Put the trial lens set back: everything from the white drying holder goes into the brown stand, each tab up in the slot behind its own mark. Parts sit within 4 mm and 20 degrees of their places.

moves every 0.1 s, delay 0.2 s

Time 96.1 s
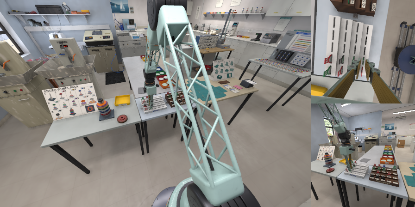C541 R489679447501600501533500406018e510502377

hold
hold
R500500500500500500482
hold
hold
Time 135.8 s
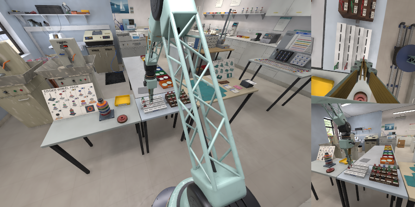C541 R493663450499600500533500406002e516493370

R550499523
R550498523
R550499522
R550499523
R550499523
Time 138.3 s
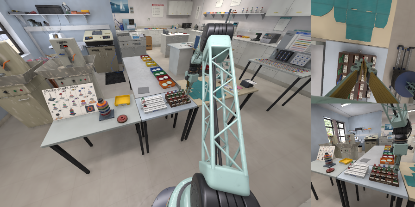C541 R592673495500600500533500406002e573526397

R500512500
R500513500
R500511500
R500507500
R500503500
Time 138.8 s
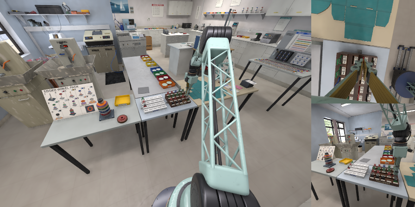C541 R592679495500600500533500406002e574529398

hold
hold
R500501500500500500512
hold
hold
R500498500
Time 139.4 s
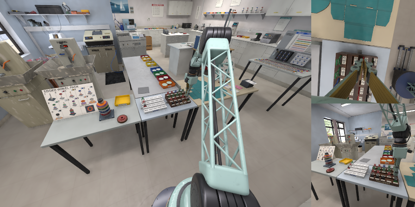C541 R592680495500600500533500406003e574530399

R500491500
R497485499
R487480496
R475479492
R462484487
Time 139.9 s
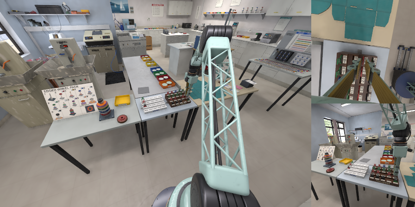C541 R592678495500600500533500406018e573527397

R454489484
R450494482
R449496482
R449499483
R450501482
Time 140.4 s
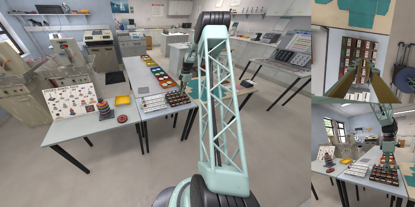C541 R571669488501600501533501406018e561515392

R450501482
R450501483
R449502483
R450502483
R450500482
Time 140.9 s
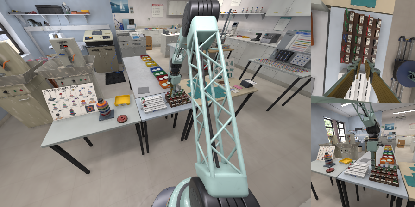C541 R543669478501600501533501406018e544508387

R450501482
R450502483
R450502483
R449501482
R449501482
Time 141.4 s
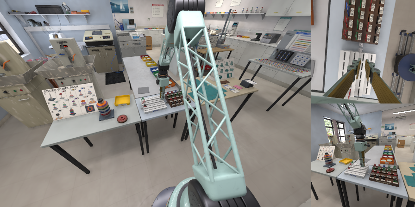C541 R518670469501600501533500406018e528504383

R450501483
R451502483
R452505483
R456509485
R469514489
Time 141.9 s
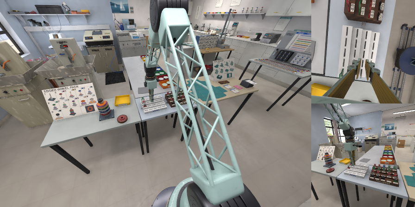C541 R488671459501600501533500406018e511503378

R482518493
R493518497
R498514500
R501506500
hold
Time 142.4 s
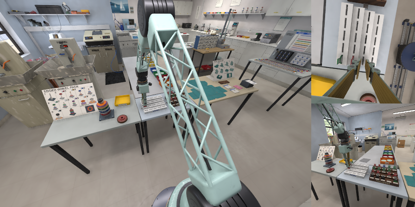C541 R473678453501600500533500406018e501507378

R500500500
hold
hold
hold
R500500500500500500482
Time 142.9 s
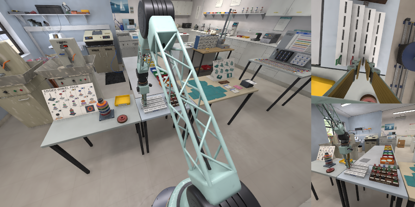C541 R473680453500600500533500406018e501508379

hold
hold
hold
hold
hold
R500496500
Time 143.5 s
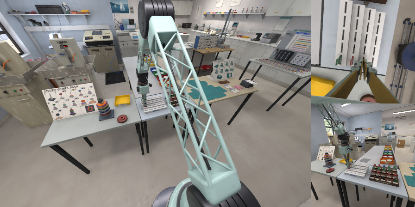C541 R473680453500600500533500406002e501508379

R500489500
R501479500
R502469500
R509464502
R520466505
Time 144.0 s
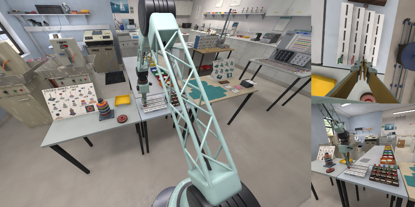C541 R473675453500600501533501406002e502505377

R534477508
R546489511
R552498513
R553501513
R553501513
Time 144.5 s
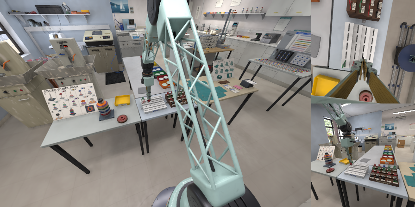C541 R487661457500600500533500406002e513497373

R553501513
R553502512
R553502512
R553501513
R552501513
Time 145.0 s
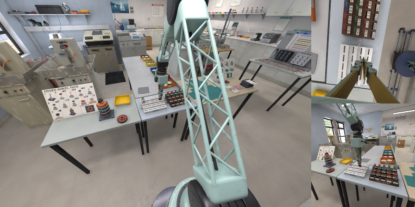C541 R516661464499600500533500406002e530498377

R552501513
R553502512
R553501513
R553501513
R553502513
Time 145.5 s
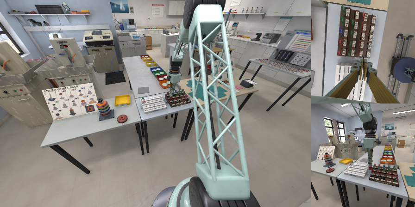C541 R545662471499600499533500406002e547501381

R553502512
R549506512
R544515510
R533524508
R519528505
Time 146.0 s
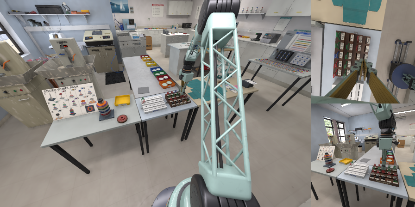C541 R574663478499600499533500406002e563507386

R508526503
R501519501
R498510500
hold
hold
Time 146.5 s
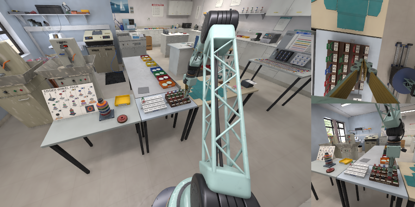C541 R584676480500600499533500406002e570516391

hold
R500504500
R501508500
R501512500
R500513500
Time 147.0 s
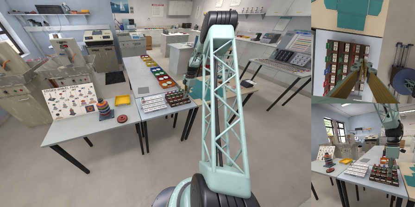C541 R584677480500600500533500406002e569516391

R500512500
R500508500
R500503500
hold
hold
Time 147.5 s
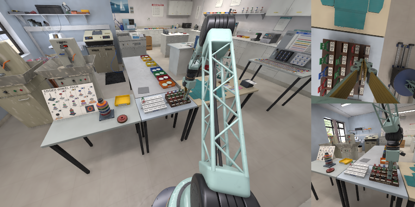C541 R584683480500600500533500406002e570520394

R500502500500500500512
hold
R500501500
R499498500
R499491500
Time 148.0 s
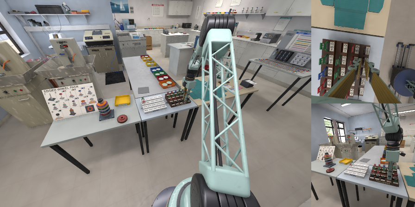C541 R584683480500600500533500406015e570520394

R497485500
R486479498
R473477496
R460480495
R451485493
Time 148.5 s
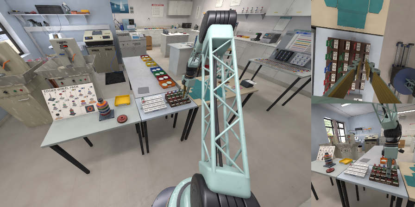C541 R580676480500600500533500406018e568516391

R447490493
R447492492
R447495493
R446496493
R447496492
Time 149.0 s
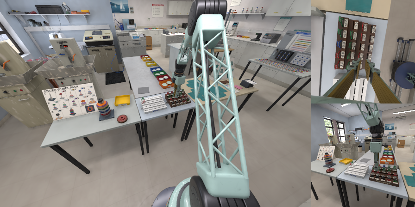C541 R553669476501600501533500406018e552507387

R447497493
R447498493
R446498493
R447497493
R447496493
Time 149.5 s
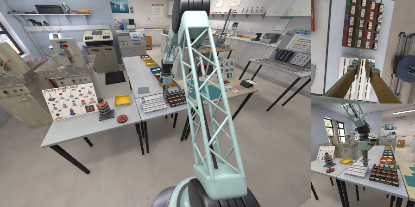C541 R523667472501600500533500406018e534505384

R447497492
R446498493
R446500493
R447503493
R449507493
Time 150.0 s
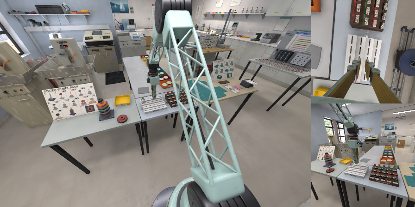C541 R494666468501600500533500406018e517504381

R453512494
R467517495
R482521497
R493520499
R498514500
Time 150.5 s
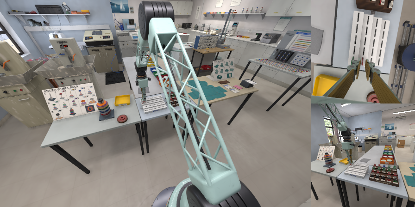C541 R471672464502600500533499406018e502510380

R500506500
R501502500
hold
hold
R500500500500500501482
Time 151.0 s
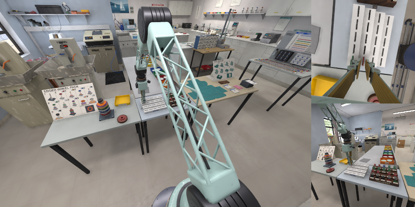C541 R469677464501600500533500406018e500513382

hold
R500500500500500500500
hold
R500499500
R500493500
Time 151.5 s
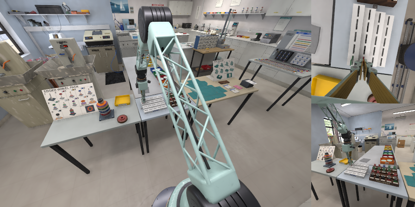C541 R469677464500600500533500406002e500513382

R500485500
R502474500
R505465501
R515464503
R526470506
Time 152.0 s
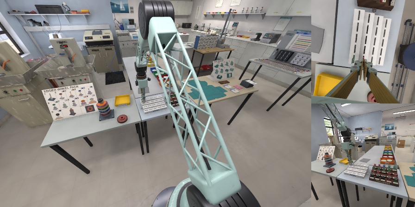C541 R470668464500600501533501406002e501509380

R540483510
R549493512
R553501512
R553502512
R553501512
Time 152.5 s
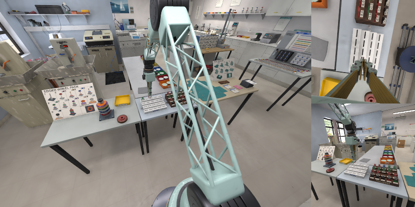C541 R489657469499600500533500406002e513502377

R553501512
R553502512
R553502512
R553501512
R553500512
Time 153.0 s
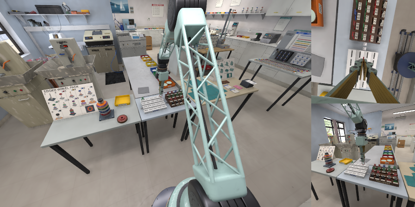C541 R518658475499600500533500406002e530503382

R553501512
R553502512
R553502512
R552503512
R546510511
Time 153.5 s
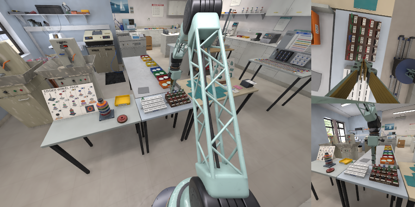C541 R547659482499600499533500406002e546506386

R539519509
R526528506
R513529503
R504523501
R500514500
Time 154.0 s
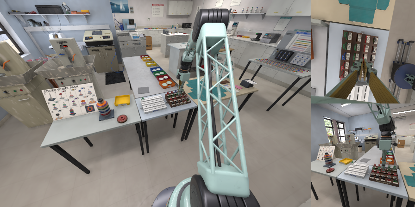C541 R568668487499600499533499406002e559514391

hold
R499502500
hold
hold
R500504500
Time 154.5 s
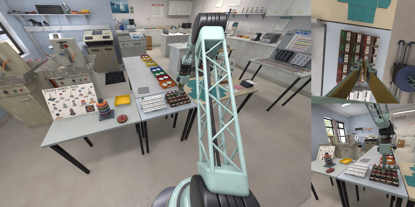C541 R568673487500600500533500406002e560517393

R500508500
R500512500
R500512499
R500511500
R500508500
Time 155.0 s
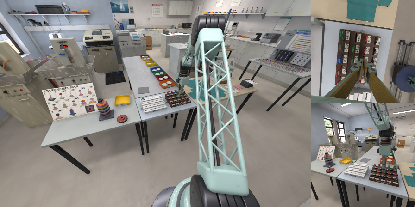C541 R568677487500600500533500406002e560519395

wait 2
R500501500
hold
R500501500500500500512
R500500500
hold
R500499500
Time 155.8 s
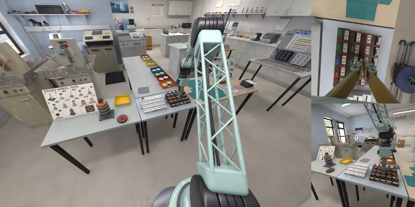C541 R568680487500600500533500406002e560521396

R500498500
R500492500
R497485500
R486478499
R472476497
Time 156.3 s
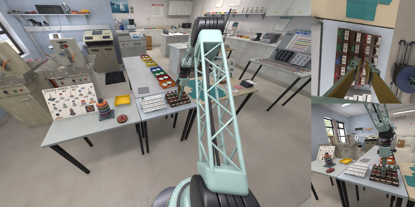C541 R568679487500600500533500406018e560520395

R459480495
R451485495
R448491494
R447493494
R447494494
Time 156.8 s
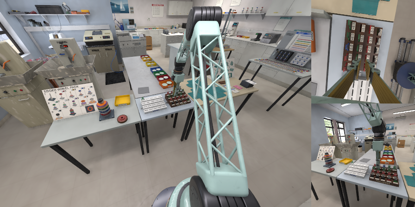C541 R552668485500600501533501406018e550512390

R446495494
R446497494
R447497494
R447497494
R447497494
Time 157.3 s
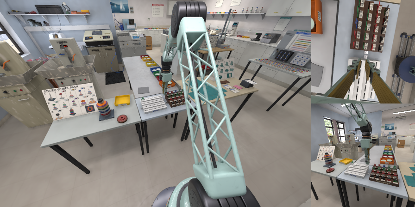C541 R522664482501600500533500406018e532509387

R446497494
R447498494
R446500494
R447503494
R449507495
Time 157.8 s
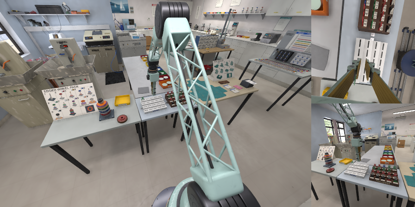C541 R493663478501600500533500406018e515510385

R454510495
R467517496
R481521498
R493519500
R499514500
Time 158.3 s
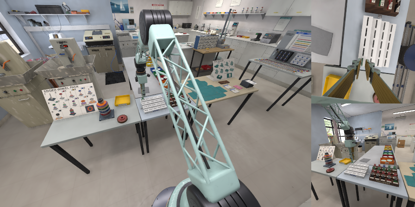C541 R467668475502600500533499406018e500516385

R501507500
hold
hold
R500500500
R500500500500500500482
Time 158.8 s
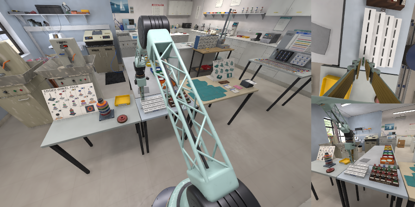C541 R466674475500600500533500406018e499519386

hold
hold
hold
hold
hold
